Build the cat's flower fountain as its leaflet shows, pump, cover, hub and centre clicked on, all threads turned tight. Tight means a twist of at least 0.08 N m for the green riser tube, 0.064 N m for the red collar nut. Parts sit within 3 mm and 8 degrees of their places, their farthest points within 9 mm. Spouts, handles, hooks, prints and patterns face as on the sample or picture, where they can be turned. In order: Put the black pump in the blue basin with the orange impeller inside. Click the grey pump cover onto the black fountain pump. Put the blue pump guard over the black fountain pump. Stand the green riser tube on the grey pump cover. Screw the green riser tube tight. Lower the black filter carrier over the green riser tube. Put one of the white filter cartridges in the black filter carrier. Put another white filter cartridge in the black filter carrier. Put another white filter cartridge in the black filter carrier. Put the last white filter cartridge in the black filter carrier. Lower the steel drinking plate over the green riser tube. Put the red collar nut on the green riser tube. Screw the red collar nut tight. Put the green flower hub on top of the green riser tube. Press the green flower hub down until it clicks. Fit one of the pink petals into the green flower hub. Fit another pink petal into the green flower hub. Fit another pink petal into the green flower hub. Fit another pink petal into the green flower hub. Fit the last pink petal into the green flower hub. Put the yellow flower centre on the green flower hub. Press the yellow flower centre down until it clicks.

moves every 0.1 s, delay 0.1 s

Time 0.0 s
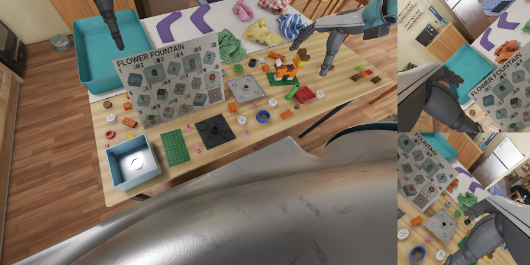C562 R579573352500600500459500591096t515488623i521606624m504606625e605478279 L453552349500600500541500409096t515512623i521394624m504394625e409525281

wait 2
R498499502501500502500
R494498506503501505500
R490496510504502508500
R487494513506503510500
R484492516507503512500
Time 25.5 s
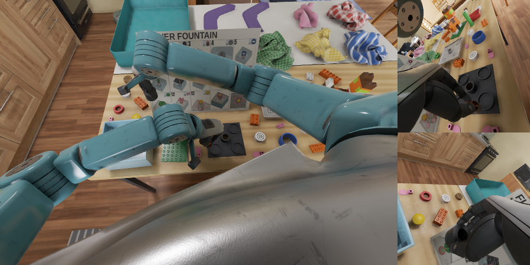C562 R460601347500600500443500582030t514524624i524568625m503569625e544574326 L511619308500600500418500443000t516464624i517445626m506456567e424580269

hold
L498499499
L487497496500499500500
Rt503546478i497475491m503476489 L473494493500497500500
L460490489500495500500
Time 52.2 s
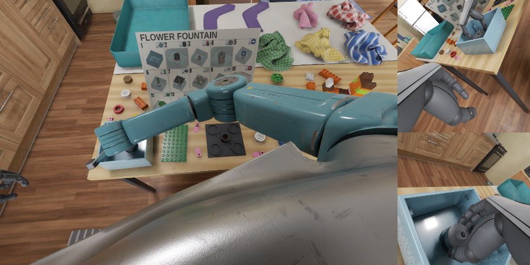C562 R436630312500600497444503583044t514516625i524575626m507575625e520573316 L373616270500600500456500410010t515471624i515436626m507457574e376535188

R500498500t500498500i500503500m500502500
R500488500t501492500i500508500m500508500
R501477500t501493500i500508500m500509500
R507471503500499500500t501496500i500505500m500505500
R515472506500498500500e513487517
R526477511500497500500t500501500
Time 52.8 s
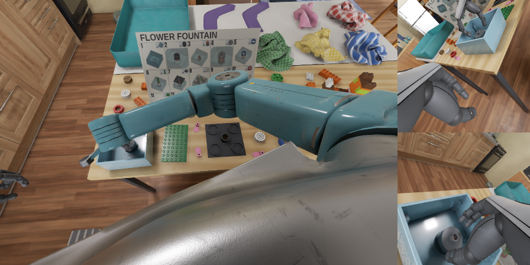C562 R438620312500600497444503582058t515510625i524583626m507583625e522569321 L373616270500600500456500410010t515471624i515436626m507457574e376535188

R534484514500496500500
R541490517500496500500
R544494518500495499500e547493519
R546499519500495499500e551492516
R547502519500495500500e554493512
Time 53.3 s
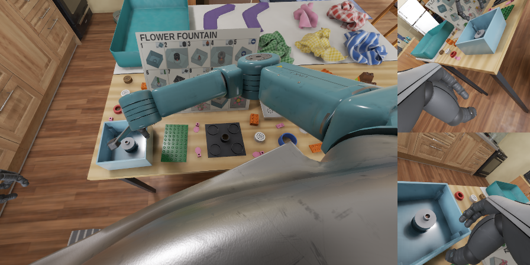C562 R458614320500600497437502578057t515510625i524583626m507583625e545566331 L373616270500600500456500410010t515471624i515436626m507457574e376535188

R547505519500495500500e555494507
R544506518500495499500e552493503
R537506515500495499500e544493499
R529505511e534494498
R516503506500498500500
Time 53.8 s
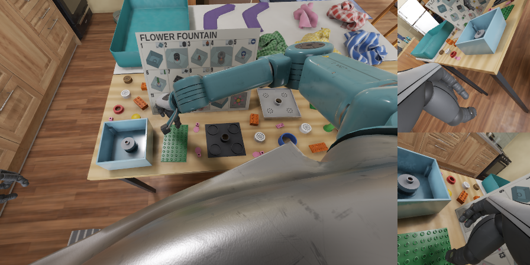C562 R480616329501600498431502572057t515510625i524583626m507583625e570563332 L373616270500600500456500410010t515471624i515436626m507457574e376536188

hold
hold
hold
hold
B500501499
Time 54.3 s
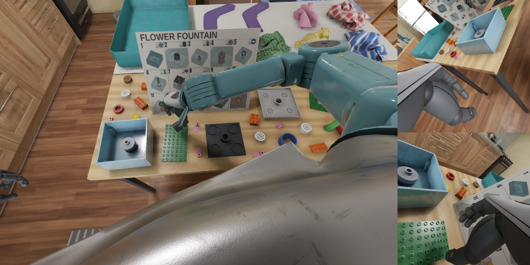C562 R483616330500600498430502571057t515510625i524583626m507583625e571562332 L373616270500600500456500410010t515471624i515436626m507457574e376535188

B500509491
R500500500 B500524477
B500539462
B500548454
B501547455
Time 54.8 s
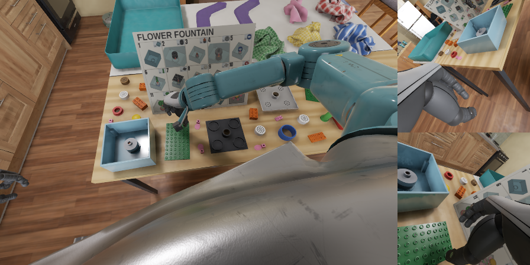C562 R483616330500600498430502571057t515510625i524583626m507583625e572562332 L373616270500600500456500410010t515471624i515436626m507457574e376535188

B501539463
B500524476
B499511489
B498512488
B495526475
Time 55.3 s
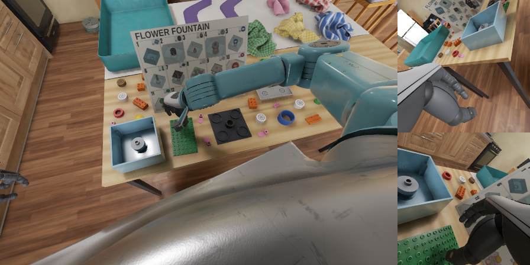C562 R483616330500600498430502571057t515510625i524583626m507583625e571562332 L373616269500600500456500410010t515471624i515436626m507457574e375535188

B493541462
B492549456
B492547458
B494537466
B497522479
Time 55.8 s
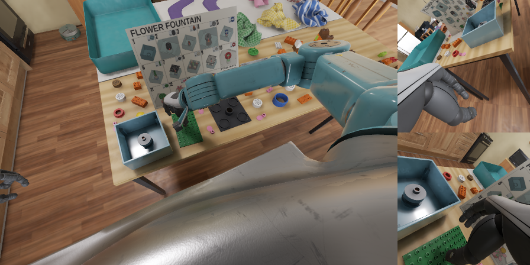C562 R483616330501600498430502571057t515510625i524583626m507583625e572562333 L373616270500600500456500410010t515471624i515436626m507457574e376536189

hold
hold
hold
R500500500
hold
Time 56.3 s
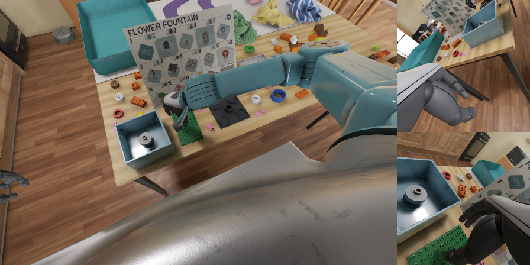C562 R483616330500600498430502571057t515510625i524583626m507583625e571562332 L373616270500600500456500410010t515471624i515436626m507457574e376535188

hold
hold
hold
hold
R513500505500499500500t500496500i500505500m500505500
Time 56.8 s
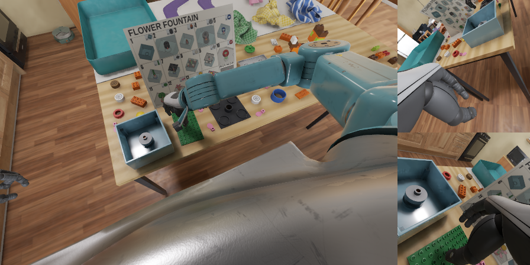C562 R483616330500600498430502571057t515510625i524583626m507583625e572562332 L373616270500600500456500410010t515471624i515436626m507457574e376535188

R528501511500497500500
R541502516500495500500
R548502519500494500500
R552502521500494500500
R553502521500494500500e550473478
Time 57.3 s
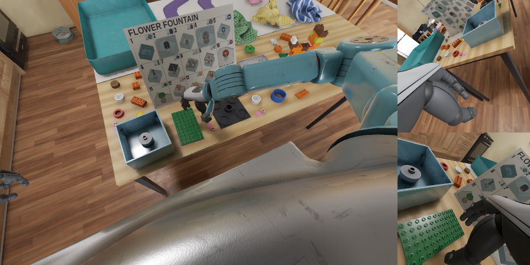C562 R504617339501600498424502565066t515507625i524588626m507587625e595555326 L373616270500600500456500410010t515471624i515436626m507457574e376535188

R553502521501494500500
R553502522501495500500
R553503521500495500500
R553503521500494500500
R553502521500494500500
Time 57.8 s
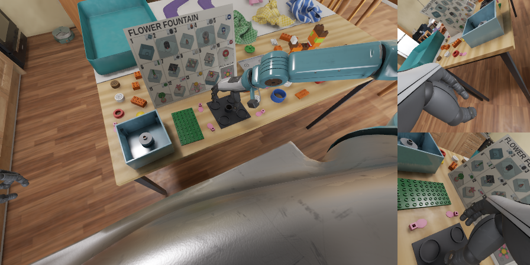C562 R532619350500600499418501557066t515507625i524588626m507587625e614543312 L373616270500600500456500410010t515471624i515436626m507457574e376535188

R553502522500494500500
R553502522500494500500
R553502521500493500500
R553503520500493500500
R553503520501494500500
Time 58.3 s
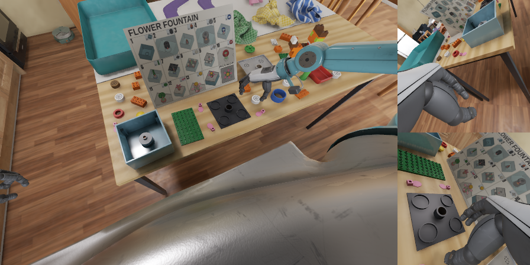C562 R560620361500600499412501547066t515507625i524588626m507587625e621538303 L373616270500600500456500410010t515471624i515436626m507457574e376535188

R552502521501494500500
R551502521501493500500
R549503520500493500500
R545506518500494500500
R534513514
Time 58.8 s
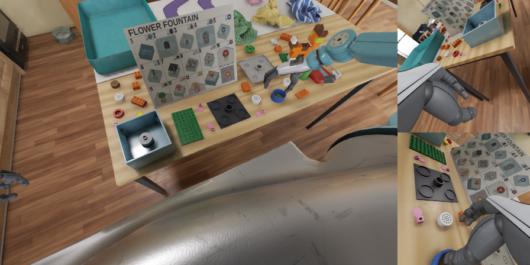C562 R587621372499600500407500538066t515507625i524588626m507587625e620539304 L373616270500600500456500410010t515471624i515436626m507457574e376535188

R521520509501498499500
R510516504
hold
hold
hold
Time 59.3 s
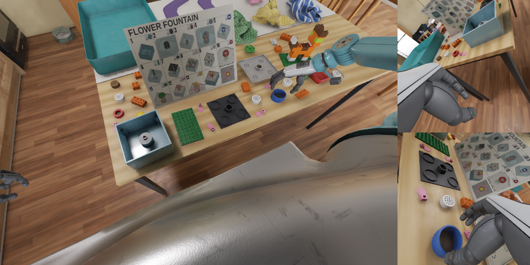C562 R592627374500600500407500536066t515507625i524588626m507587625e618543308 L373616270500600500456500410010t515471624i515436626m507457574e376535188

R500508500
R500515499
R500519499e493506509
R499517500e493506508
R500510501500500500500
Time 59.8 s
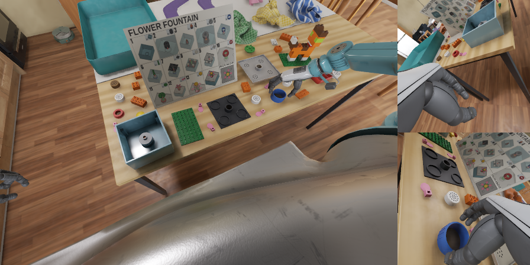C562 R592634374500600500407500536066t515507625i524588626m507587625e615545310 L373616270500600500456500410010t515471624i515436626m507457574e376535188

hold
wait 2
R500500500t501502500i500498500m500497500
R500501500t501505500i500496500m500495500
Rm500495500
Rt500504500i500496500m500495500
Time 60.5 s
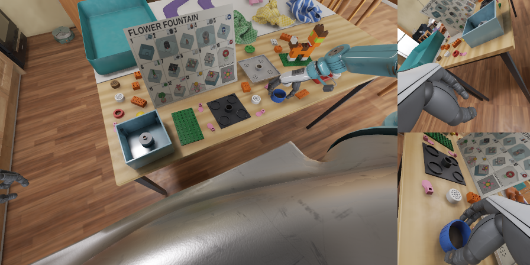C562 R592635374500600500407500536059t515510625i524585626m507583625e615546311 L373616270500600500456500410010t515471624i515436626m507457574e376535188

Rt500504500i500496500m500495500
Ri500496500m500495500
Rt500499500i500495500m500500499
R500498500i500499500m500501500
R500486500t500506499i500498499m500497499
R499473500t501514499i500496499m500493499
R496464498t501518498i499493499m500491498
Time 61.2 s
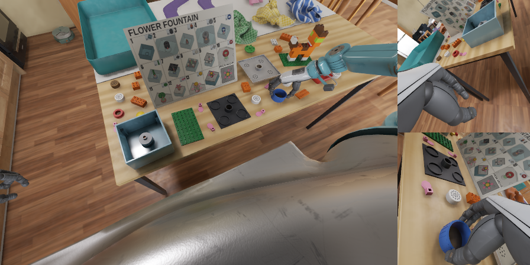C562 R592631374500600500407500536054t515511624i524580625m507581625e617543308 L373616270500600500456500410010t515471624i515436626m507457574e376535188

R490462496t501516498
R477472491t500516498i499491499m500490498
R465485486
R455493482
R450495480
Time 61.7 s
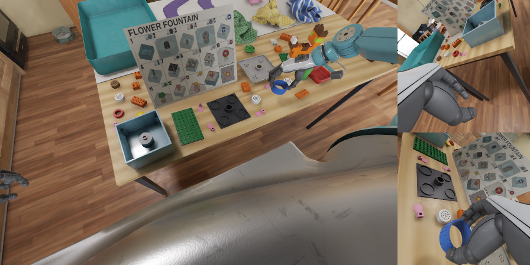C562 R581618369501600500407500536052t515513624i524580625m507580625e622537302 L373616270500600500456500410010t515471624i515436626m507457574e376535188

R447496478
R447496478
R447496479
R447496479
R447496478
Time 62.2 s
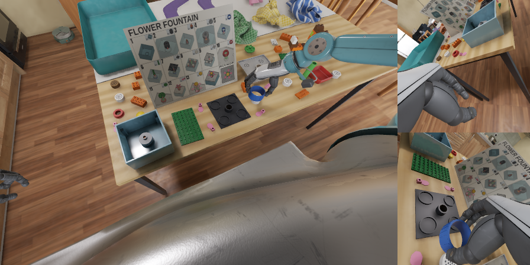C562 R553615358500600500407500536052t515513624i524580625m507580625e620538304 L373616270500600500456500410010t515471624i515436626m507457574e376535188

R448496478
R448496479e483506522
R448496479
R447496479
R447497479
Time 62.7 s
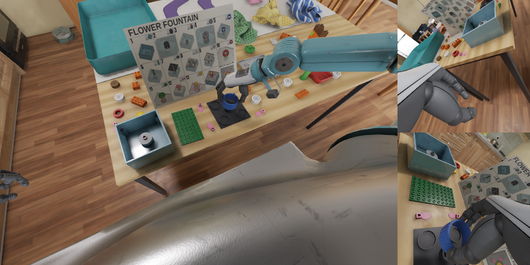C562 R526613346500600500407500536052t515513624i524580625m507580625e611543316 L373616270500600500456500410010t515471624i515436626m507457574e376535188

R448496479
R448496479
R447496479
R447496479t502517498e453514524
R448496479e450512521
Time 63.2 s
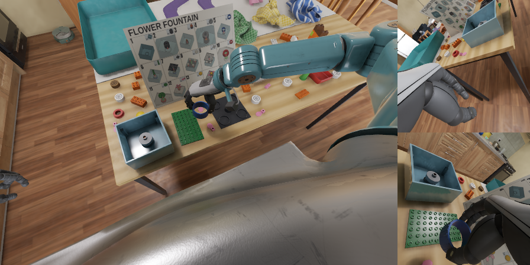C562 R498611335500600500407500536052t515513624i524580625m507580625e590551330 L373616270500600500456500410010t515471624i515436626m507457574e376535188

R448496479e447512517
R448497478e445512512
R448498478
R448499478
R449501479
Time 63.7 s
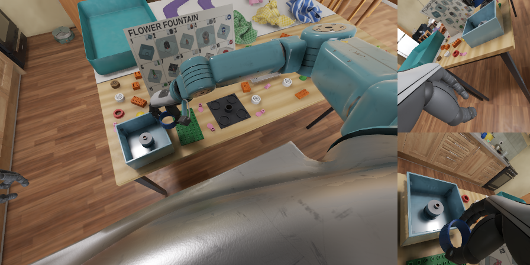C562 R470610324500600500407500536052t516513624i524580625m507579625e560557335 L373616270500600500456500410010t515471624i515436626m507457574e376536188

R455508482
R465515486e463510493
R480523492
R492527497
R499519499
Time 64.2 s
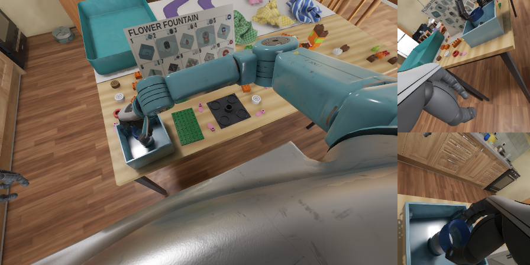C562 R452617317501600500407501536052t516513624i524580625m507579625e544564332 L373616270500600500456500410010t515471624i515436626m507457574e376535188

Rt500517498i499492500
hold
R500500500
hold
R500502500501500499500
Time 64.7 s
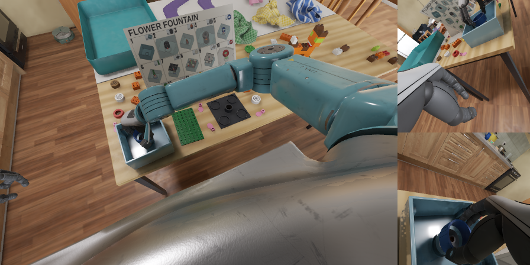C562 R452621317500600500407500536052t516513624i524580626m507579625e544565331 L373616270500600500456500410010t515471624i515436626m507457574e376535188

R500504500503500498500
R500505500504500498500
R500505500504500498500
R500506499
R500506499
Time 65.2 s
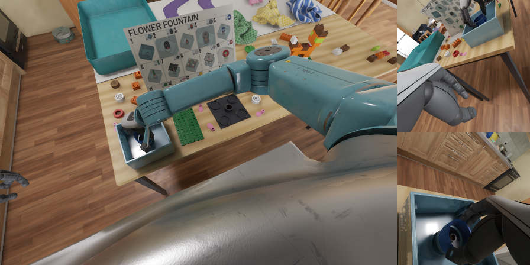C562 R452623317503600505407501536052t516513624i524580626m507579625e542566331 L373616270500600500456500410010t515471624i515436626m507457574e376535188

R500506500
R500506500
R500506500
R500506500
R500506500
